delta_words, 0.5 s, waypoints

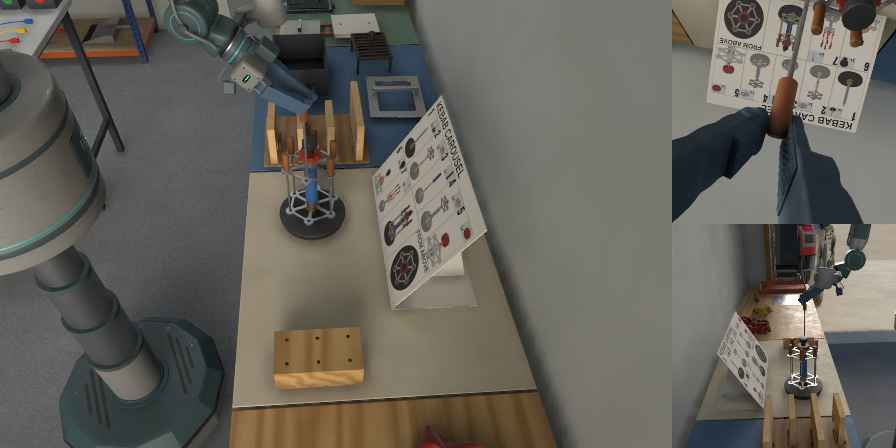R -51 553 795, 76 64 -6, 9 -2 100, 14. Base. Camera 944, 0 75 66, 100 -1 0

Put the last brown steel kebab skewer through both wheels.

R left 1 down 12 near 1 tipaway 0 close 14 B500500500
